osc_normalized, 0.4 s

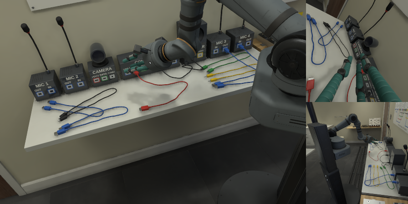R 628 -39 922, 88 -15 -45, 44 -8 89, 31. Base. Camera 156 652 1389, 38 -68 -63, -91 -41 -11

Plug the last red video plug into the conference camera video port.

[-0.055, 0.004, -0.033, 0.000, 0.001, 0.069, 0.51, 0.002, 0.001, 0.000]
